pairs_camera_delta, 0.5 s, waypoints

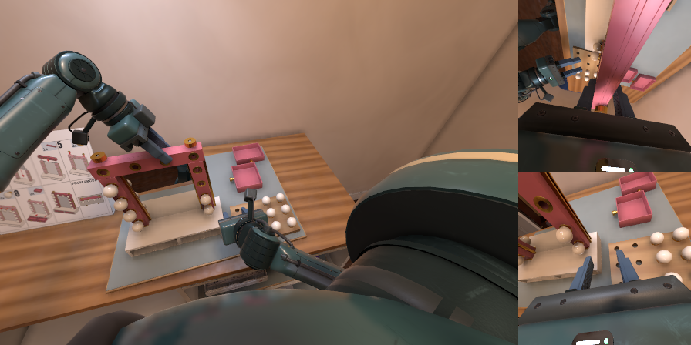R -68 118 577, -33 -11 94, 93 -20 31, 43. L -225 -47 490, 41 55 72, -29 -67 68, 31. Base. Head -35 44. Camera 605, 0 -72 -69

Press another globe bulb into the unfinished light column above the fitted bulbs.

R: position x=+82 y=+14 z=+21 rotation rx=-38.4 ry=+7.8 rz=-8.8 | L: position x=+2 y=+11 z=+9 rotation rx=-0.6 ry=+0.0 rz=+0.2 grip=-31 | base forward=+0 left=+0 turn_left=+0.0
